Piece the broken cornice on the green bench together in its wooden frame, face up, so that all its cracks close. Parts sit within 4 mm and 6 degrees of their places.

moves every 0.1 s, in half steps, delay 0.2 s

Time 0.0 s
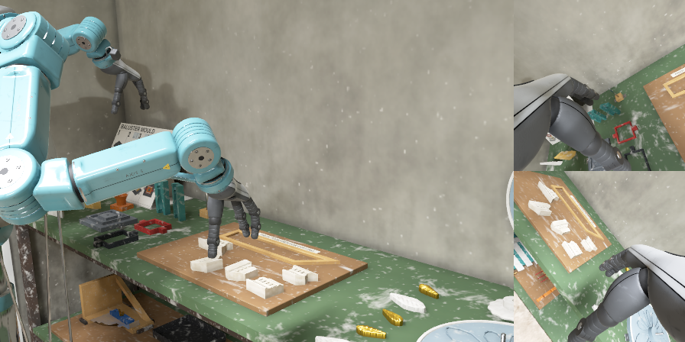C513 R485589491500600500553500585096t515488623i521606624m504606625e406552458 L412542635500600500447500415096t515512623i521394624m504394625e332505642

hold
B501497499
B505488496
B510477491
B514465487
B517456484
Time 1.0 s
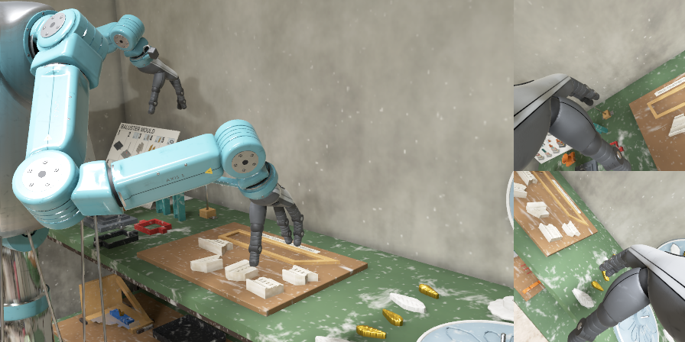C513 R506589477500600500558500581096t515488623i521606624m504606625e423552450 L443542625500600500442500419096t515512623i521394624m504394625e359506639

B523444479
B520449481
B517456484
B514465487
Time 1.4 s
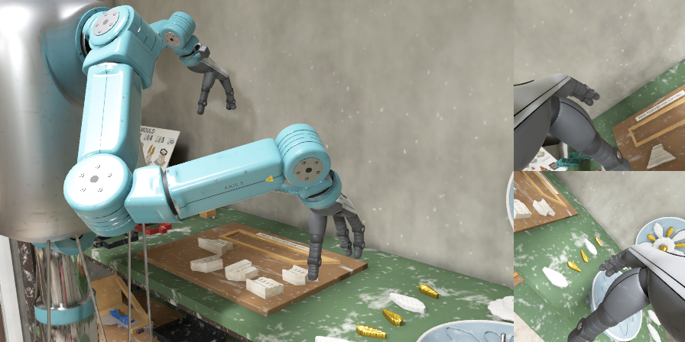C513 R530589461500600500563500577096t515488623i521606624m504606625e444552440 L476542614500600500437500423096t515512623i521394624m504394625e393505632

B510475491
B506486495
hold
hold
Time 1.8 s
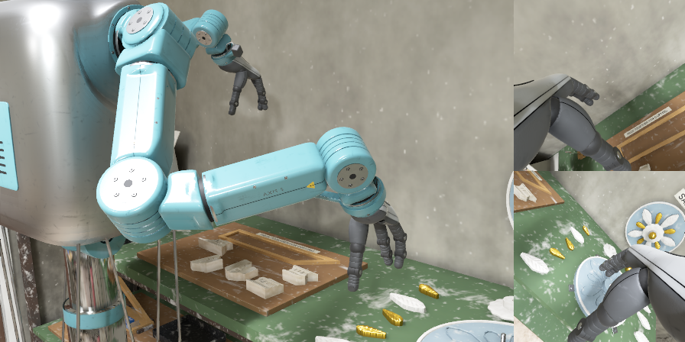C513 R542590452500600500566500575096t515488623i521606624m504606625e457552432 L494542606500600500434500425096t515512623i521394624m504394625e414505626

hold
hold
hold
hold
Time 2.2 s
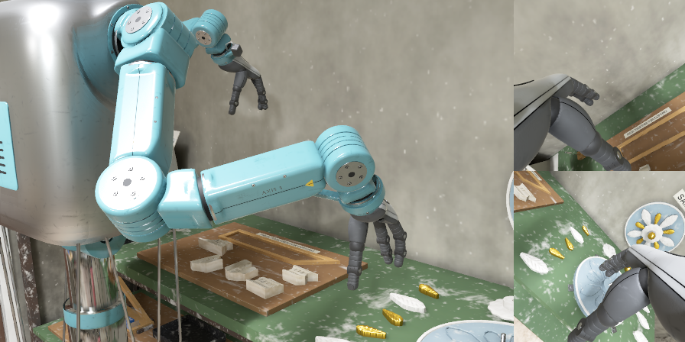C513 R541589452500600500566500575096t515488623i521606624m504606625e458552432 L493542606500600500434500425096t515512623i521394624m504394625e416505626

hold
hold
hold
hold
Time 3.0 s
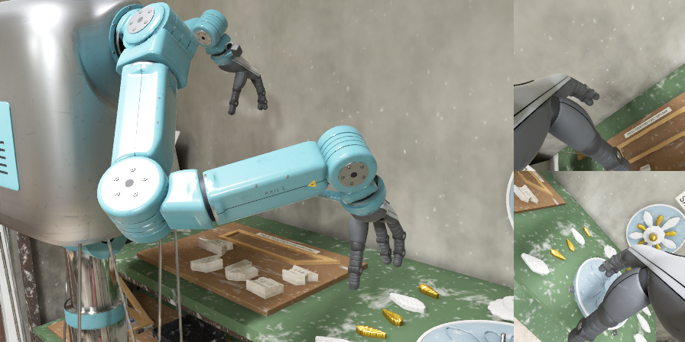C513 R541589454500600500563500577096t515491624i521602625m504603625e458552432 L492542607500600500434500425096t515512623i521394624m504394625e415506627

R460492592500460500500t500505500i500496500m500495500 L419496567
R459492595500460500500t500509501i500495500 L416496571e400500541
R459492595501460502500t500502500i500499500m500498500 L414494572e396496534
R459490595501460502500t500508500i500496500m500497500 L414494570e393496526
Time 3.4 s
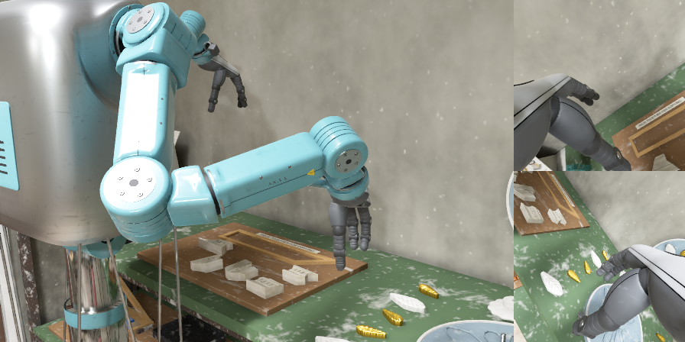C513 R533588471500600500541500591076t515501624i521592626m504593625e459553432 L477541620500600500434500425096t515512623i521394624m504394625e400507635

R459492595502460499500t500498500i500501500m500499500 L414496570e396496518
R459490597502462499500t500497500 L416496571e394494510
R461490596501462502500m500501500 L416496571
R460490594501460502500 L416496571
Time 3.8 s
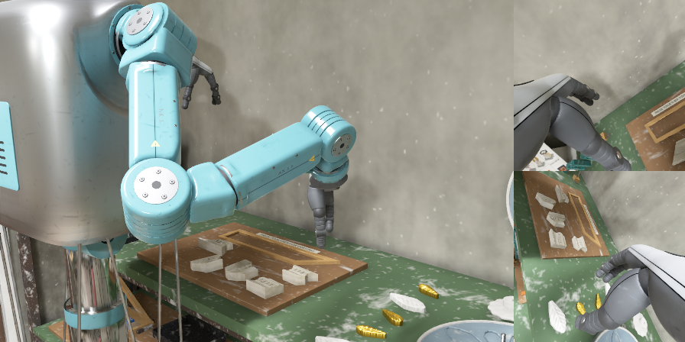C513 R525586491500600500512500599070t515505625i521590626m504591625e464554433 L459540635500600500434500425096t515512623i521394624m504394625e377506641

R459492595501460502500 L419504567
R459492595502462499500e566512537 L425508562
R460492594502462499500e570514549 L441512548
R460490594501460502500e574512558 L463510533
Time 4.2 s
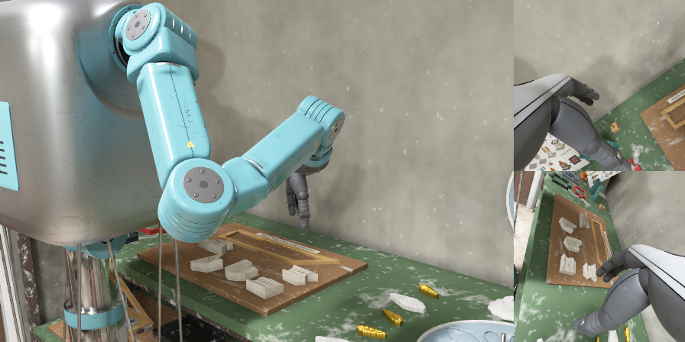C513 R516584512500600499484501599073t515503625i521591626m504591625e476555437 L441540649500600500434500425096t515512623i521394624m504394625e355506640

R461492596501460502500e574512571 L483508515
R461496596501460502500e565514582 L495504504
R460502594501462502500e554518590
R462506589503462501500e540518594
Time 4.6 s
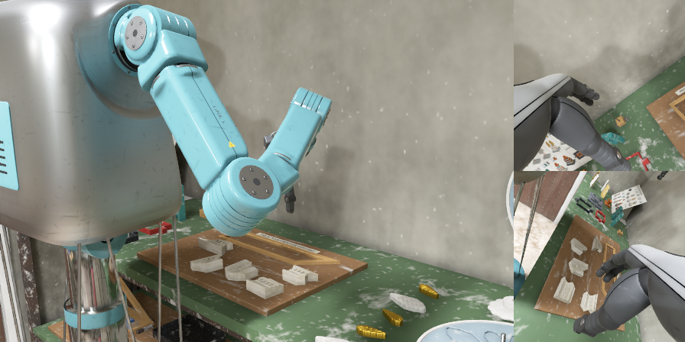C513 R508582532500600499456501590073t515503625i521591626m504591625e492558449 L434542655500600500434500425096t515512623i521394624m504394625e345505637

R471510569503460501500e527512580
R479510545502458499500e524504564
R489506523500444500500e529494557
R494502507500424500500e547474553
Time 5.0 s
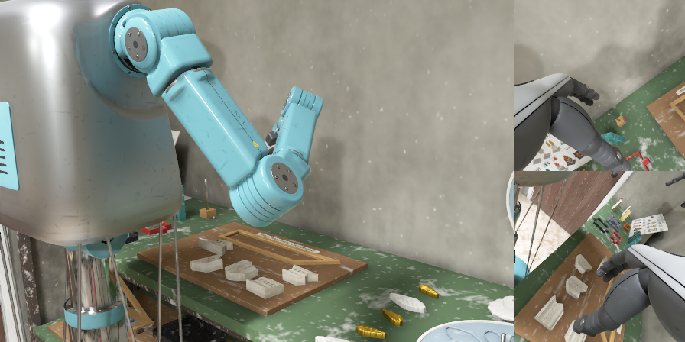C513 R501584548500600500432500573073t515503625i521591626m504591625e501561468 L434542655500600500434500425096t515512623i521394624m504394625e345505638

R499498503501408502500e573444552
R502500499501398502500e583426558
R502500499500394500500e573422570
R502500499500394500500e556426575
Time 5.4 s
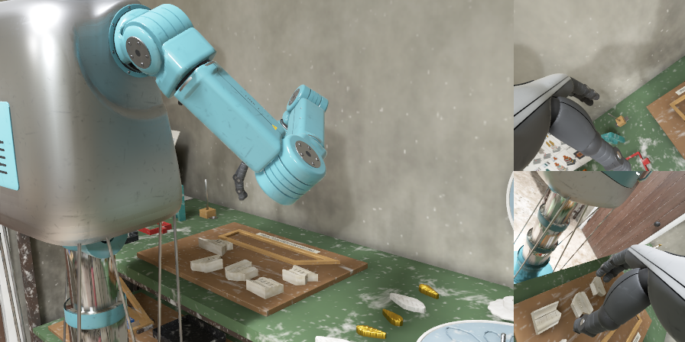C513 R499584550500600500403500523073t515503625i521591626m504591625e512555480 L434542655500600500434500425096t515512623i521394624m504394625e345505638

R500500500500410500500e541436567
R500500500500428500500e527448553
R499500498500450500500e517460536
R500500500500470500500e510472522
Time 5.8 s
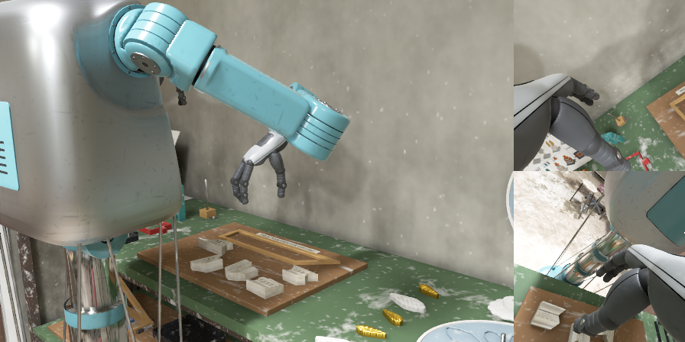C513 R500584550500600500411500455073t515503625i521591626m504591625e524540494 L434542655500600500434500425096t515512623i521394624m504394625e345505638

R500500500
R500500500500496500500
hold
hold
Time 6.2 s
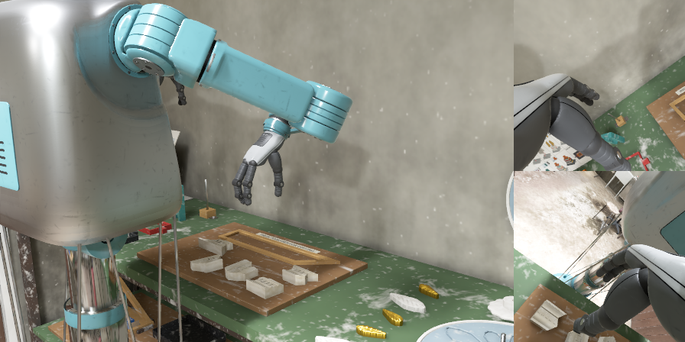C513 R500584550500600500421500438073t515503625i521591626m504591625e527533500 L434542655500600500434500425096t515512623i521394624m504394625e345505638

R500502500 L500504500
R500512500e497518499 L500512500e503520501
R500524500e496536500 L500524500e503540501
R498536501e496550500 L500536500e505556502
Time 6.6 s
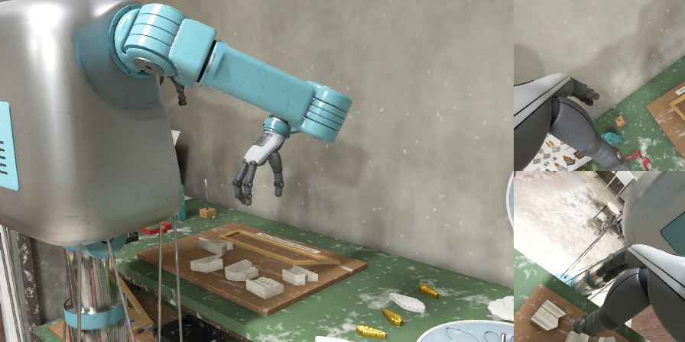C513 R500585550500600500421500438073t515503625i521591626m504591625e527534500 L434543655500600500434500425096t515512623i521394624m504394625e345506638

R498546501e496556500 L501546502e504562500
R500556500e494560501 L501556502e503564501
R500550500e496556500 L500550500e503558501
R500542500e500550500 L500542500e504554503
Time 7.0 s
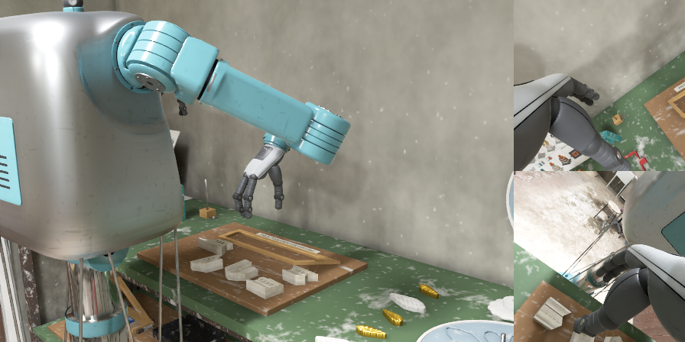C513 R500593550500600500421500438073t515503625i521591626m504591625e526543499 L434551655500600500434500425096t515512623i521394624m504394625e346516638

R500544500e500550500 L500544500e504554503
R502546499e500552500 L500546500e504554503
R500544500e500552500 L500544500e504554503
R500542500e501550502 L500544500e504552503
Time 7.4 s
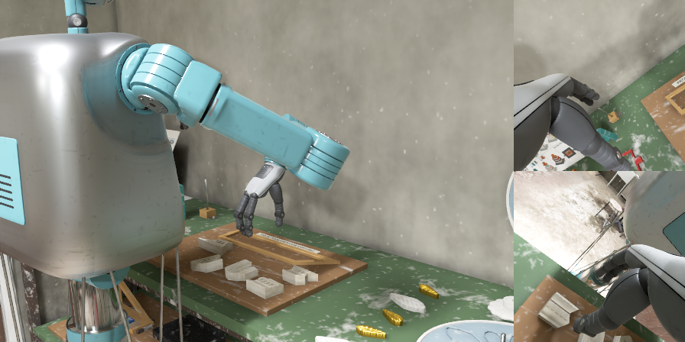C513 R500603550500600500421500438073t515503625i521591626m504591625e525555499 L434562655500600500434500425096t515512623i521394624m504394625e346528638

R500542500e501548502 L500544500e504552503
R500542500e503548501 L500542500e504550503
R500544500e503550501 L500544500e504552505
R500544500e503552501 L500542500e504554505
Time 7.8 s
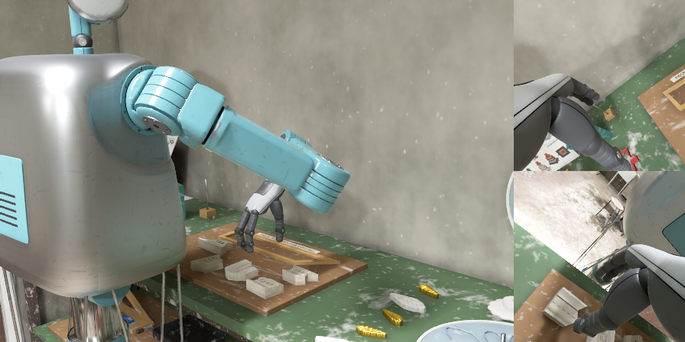C513 R500613550500600500421500438073t515503625i521591626m504591625e525565500 L434571655500600500434500425096t515512623i521394624m504394625e347540638

R500544500e503552501 L500542500e506554504
R500544500e503552501 L500544500e506556504
R500540500e503550501 L500540500e506556504
R500530500e505546502 L500530500e507552506
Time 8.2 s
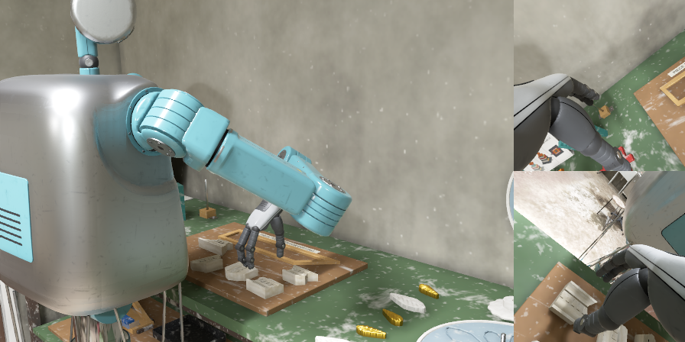C513 R500622550500600500421500438073t515503625i521591626m504591625e526576500 L435580655500600500434500425096t515512623i521394624m504394625e348551639

R500518500e503532501 L500518500e506538504
Re500514500 L499506498e505520502
hold
hold
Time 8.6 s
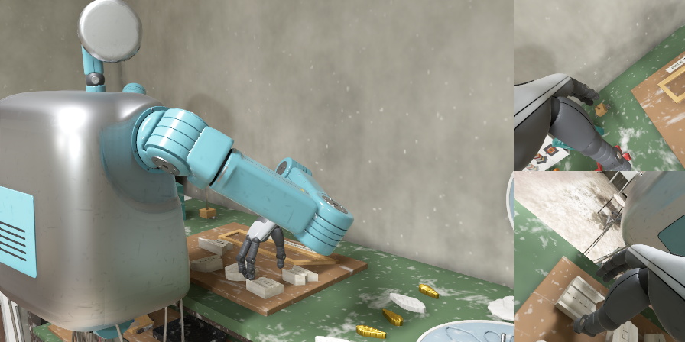C513 R500627550500600500421500438073t515503625i521591626m504591625e527586500 L435586655500600500434500425096t515512623i521394624m504394625e349561640

R500502500
hold
R500504500t500502500i500498500m500497500
R499514498499500503500i500499500m500499500
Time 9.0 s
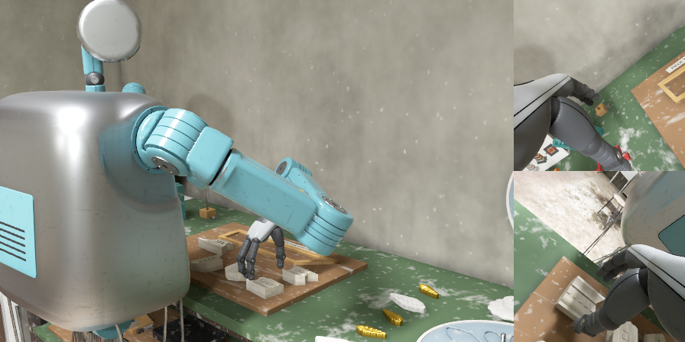C513 R500627550500600500421500438073t515503625i521591626m504591625e527586500 L434585655500600500434500425096t515512623i521394624m504394625e349562640

R499526498t500499500i500501500e503498496
R500536500t500502500i500498500m500498500e506492499
R502536499498500501500t500503500m500498500e507490501
R502528499t500499500i500501500m500499500e504492500
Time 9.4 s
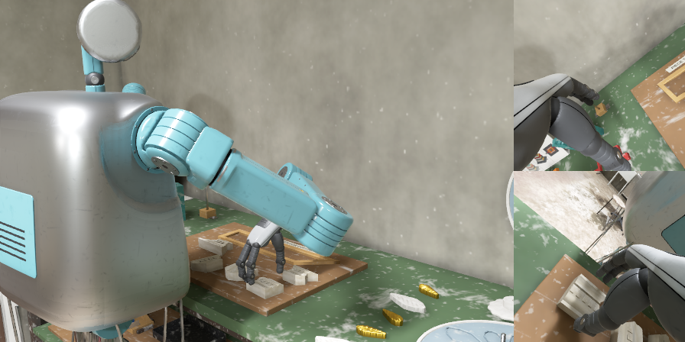C513 R500631550499600499421499438072t515503625i521590626m504590625e527586500 L434585655500600500434500425096t515512623i521394624m504394625e349562640

R500516500t500503500i500497500m500495500e504492500
Rt500508500i500491500m500490500
R500502500t500510500i500490500m500488500
Rt500510500i500489500m500495500
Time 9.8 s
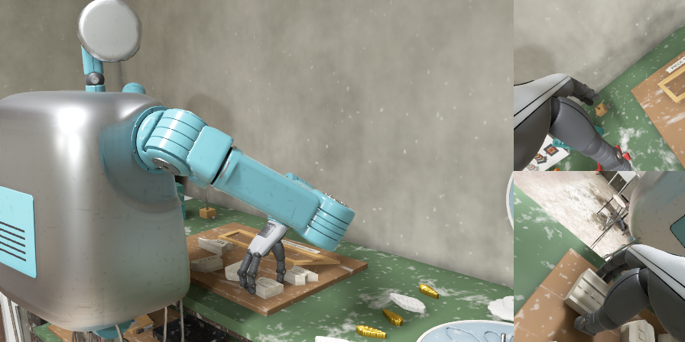C513 R500636550499600499421498438066t515506625i521587626m504586625e528584500 L434585655500600500434500425096t515512623i521394624m504394625e349562640

Rt500508500i500495500
R500498500t500499500i500499500m500499500
R500488500t500505499i500496499m500496499
R500478500501500502500t501512498i500491498m500494498e513480498
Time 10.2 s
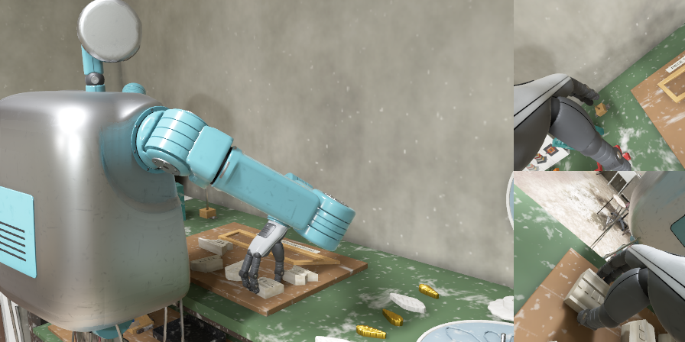C513 R500636550499600499421498438051t515513625i521579626m504579626e528584500 L434585655500600500434500425096t515512623i521394624m504394625e349562640

R500470500t501516498i500490499m500494499e519470498
R500468500500504500500e519466498
R500470500500512500500t501517498i499489499m500493499e516470492
R500476500500524500500e513478481
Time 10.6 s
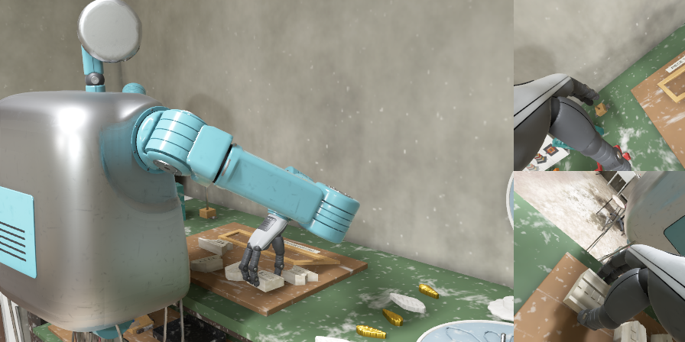C513 R500631550498600499421498438049t515513624i521577625m504577625e530580500 L434586655500600500434500425096t515512623i521394624m504394625e349562640

R499486498501542502500
R500496500500562500500
R500500500500584500500
R500500500500600500500
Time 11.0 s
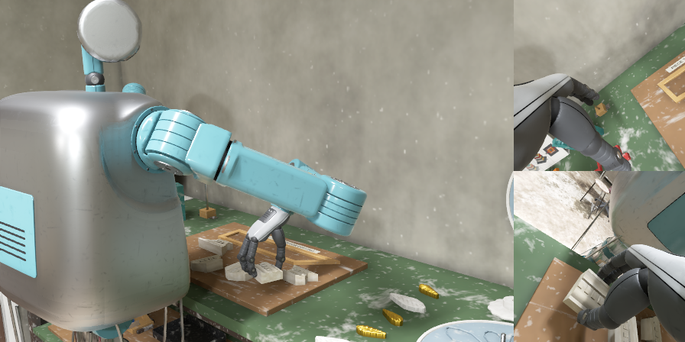C513 R500627549498600500409498459049t515513625i521577626m504577625e533576496 L434586655500600500434500425096t515512623i521394624m504394625e349562640

R501500497500608500500
R501500497500610500500
R500500500503608501500
R500500500503606501500
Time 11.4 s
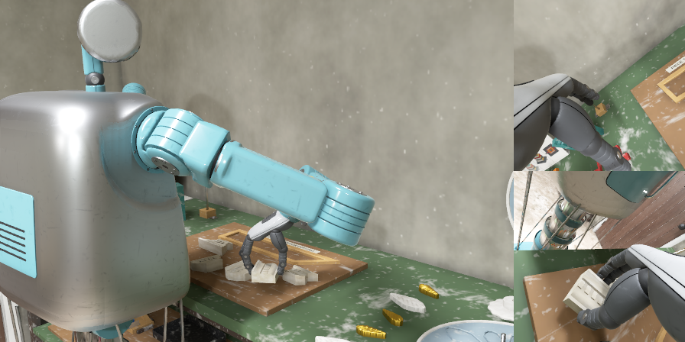C513 R500627549499600500405499530049t516513625i521577626m504577625e533574478 L434585655500600500434500425096t515512623i521394624m504394625e349562640

R500498500502596499500
R498498505502582499500
R495498522503562501500
R489498543501548502500
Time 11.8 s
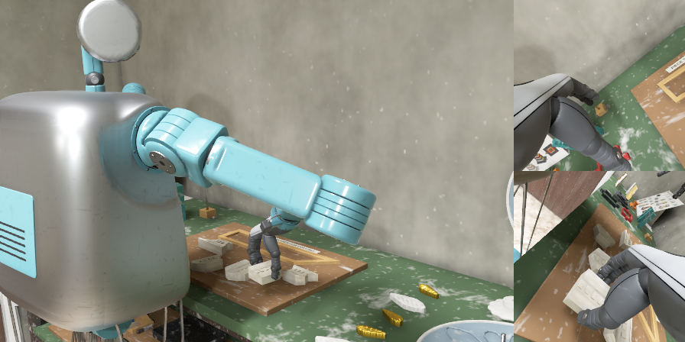C513 R500627549501600501449499586049t516513625i521577626m504577625e530567462 L434585655500600500434500425096t515512623i521394624m504394625e349562640

R484496574500540500500
R480494598500540500500
R479494610500540500500
R479496614500540500500
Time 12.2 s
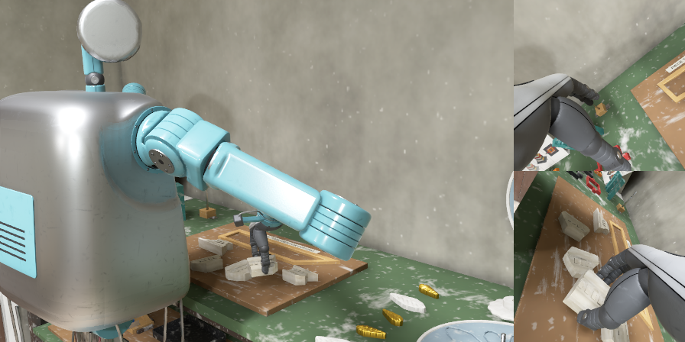C513 R497627561501600502481498598049t516513625i521577626m504577625e528575466 L434585655500600500434500425096t515512623i521394624m504394625e349562640

R477498615500540500500
R477498615502540499500
R477500615502540499500
R477502615500538500500
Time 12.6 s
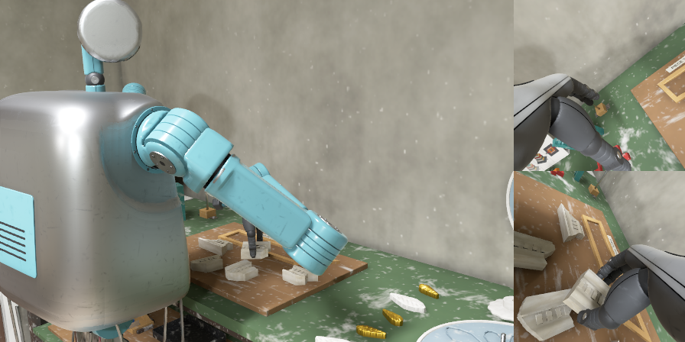C513 R493626585500600501511499599049t516513625i521577626m504577625e523592492 L434585655500600500434500425096t515512623i521394624m504394625e349562640

R475502616499538498500
R475504616499540498500e440488621
R477504615502540499500e438474616
R479506614502538499500e431462610
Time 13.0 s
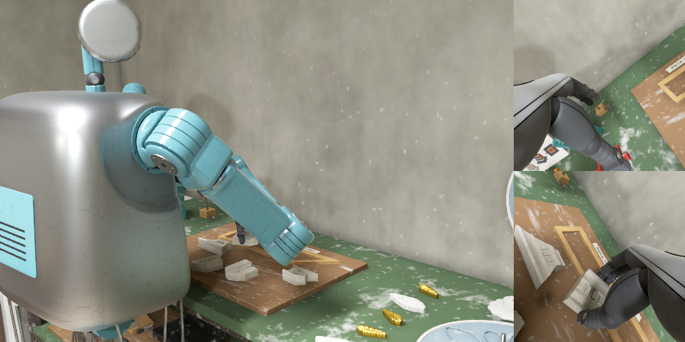C513 R488626609501600501539499592049t516513625i521577626m504577625e510597519 L434585655500600500434500425096t515512623i521394624m504394625e349562640

R477506610500538500500e431442608
R479506601499536498500e435426601
R487504575501530497500t500517498i500490498e446434577
R495502546502522499500e459452548
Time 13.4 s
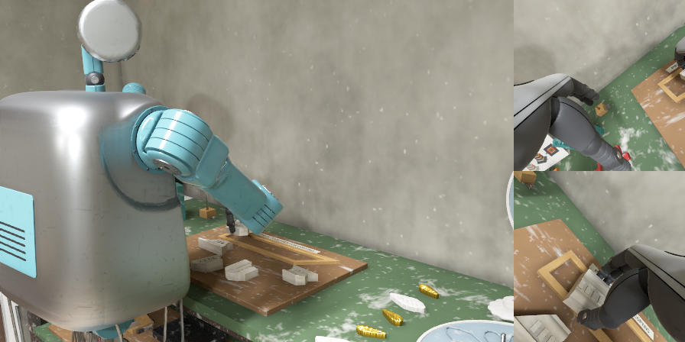C513 R483628633501600500564499577049t516513625i521577626m504577625e496589543 L434585655500600500434500425096t515512623i521394624m504394625e349562640

R499502521e479476521
R501500506502504499500e494492507
hold
R500500500500500500500
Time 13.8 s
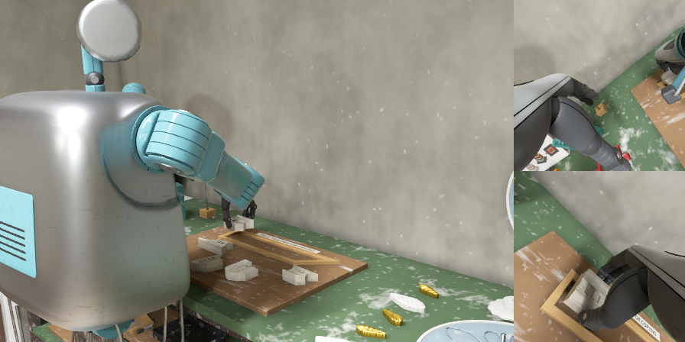C513 R482628642502600500573498568049t515513625i521576625m504577625e487579555 L434585655500600500434500425096t515512623i521394624m504394625e349562640

R500502500
R503512501500498500500
R505520502e500498500
R503526501e499496503
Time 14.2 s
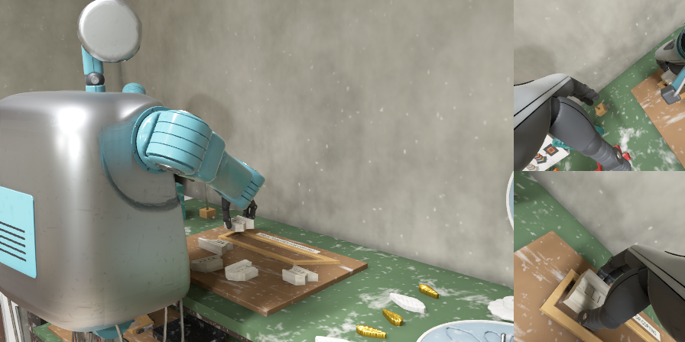C513 R482628642502600501573498568049t515513625i521576625m504577625e487579555 L434585655500600500434500425096t515512623i521394624m504394625e349562640

R503524501e499496503
R498520501e497498504
R500514500e498498505
R498508501e500494504
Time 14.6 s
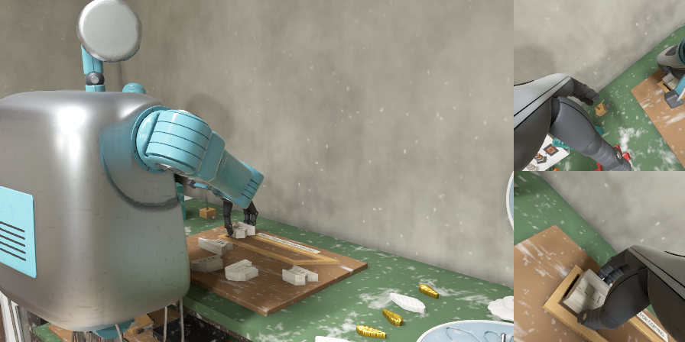C513 R483634642502600501573498568049t515513625i521576625m504577625e487578555 L434586655500600500434500425096t515512623i521394624m504394625e349562640

R500506500e500494504
Re502494504
R500502500
hold
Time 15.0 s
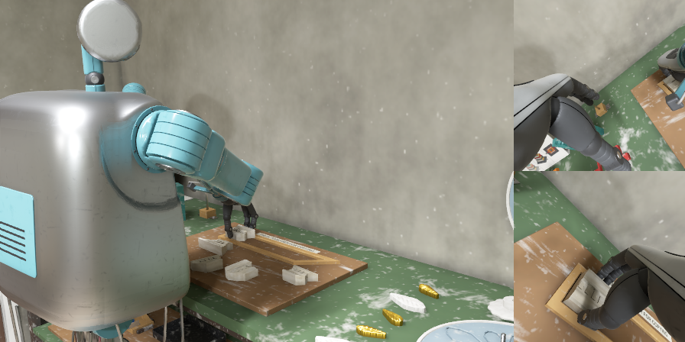C513 R482636642502600501573498568049t515513625i521576625m504577625e486577555 L434585655500600500434500425096t515512623i521394624m504394625e349562640

hold
R500500500t501515498i500491499m500494499
R500502500t500507500i500496500m500497500e503492505
Rt500499500i500501500m500501500
R500500500
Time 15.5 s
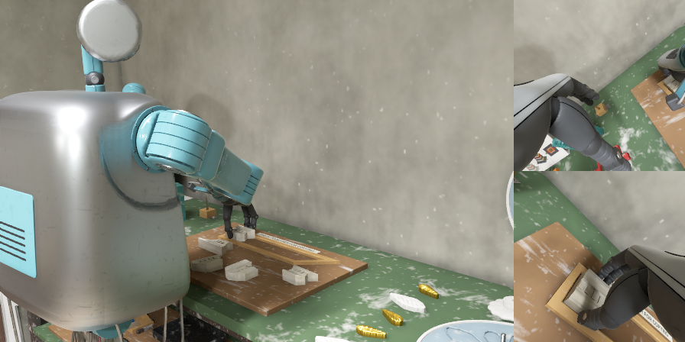C513 R482636642502600501573498568049t515513625i521576625m504577625e487577556 L434586655500600500434500425096t515512623i521394624m504394625e349562640

R500486500498500501500t500499500i500501500m500501500e509486505
R501468497499498503500e524474504
R508450485499492503500t500498500i500502500m500502500
R517446465499484503500t500493500i500509500m500509500
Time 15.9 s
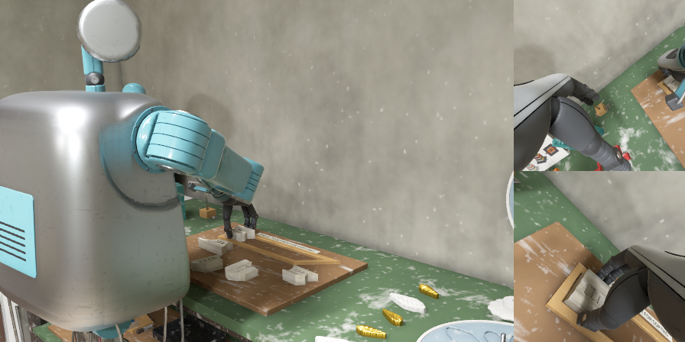C513 R482635642502600500573499568053t515511625i521578626m504578626e488575556 L434586655500600500434500425096t515512623i521394624m504394625e349562640

R531462439498476501500t500490500i500513500m500513500
R543482418498468501500t500494500
R548496404498464501500e609502408
R548500400498464501500e600496402
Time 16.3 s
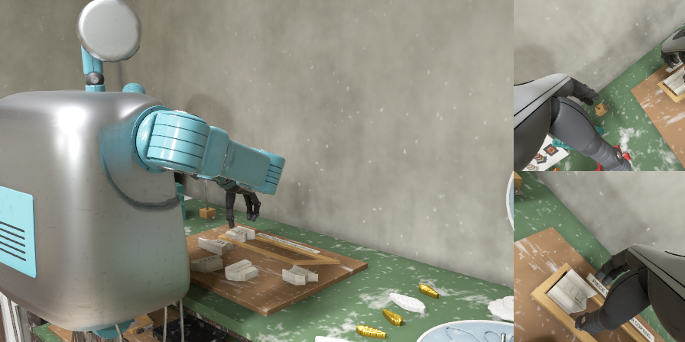C513 R486625635501600500565500576067t515505625i521587626m504587626e502572550 L434586655500600500434500425096t515512623i521394624m504394625e349562640

R546502401498466501500e586494397
R547502403498466501500e573490392
R547502403498464501500e562484389
R547502403498464501500e553478384
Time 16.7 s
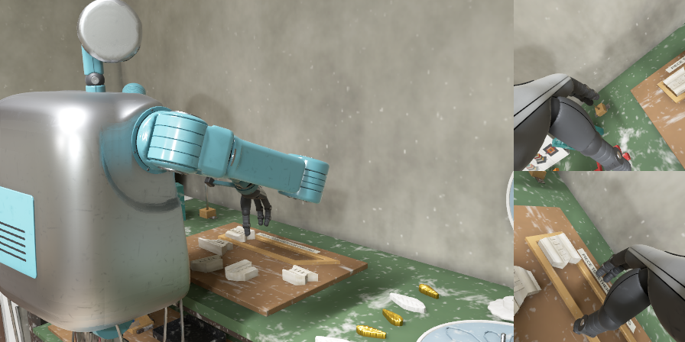C513 R495624615501600500544500590074t515502625i521591626m504592626e523572530 L434586655500600500434500425096t515512623i521394624m504394625e349562640

R547504403498464501500e543474385
R547502403500464500500e534468384
R548502404500466500500e524464387
R546502405498466501500
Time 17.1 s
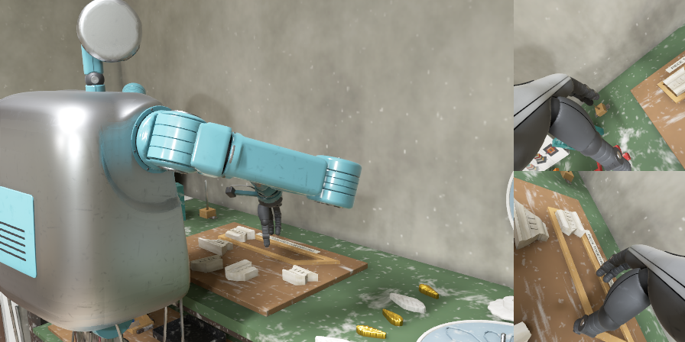C513 R505625594501600500519500598074t515502625i521591626m504592626e535567506 L434585655500600500434500425096t515512623i521394624m504394625e349562640

R545500408498464501500
R543504413498464501500
R531510434498464501500
R520516462500462500500
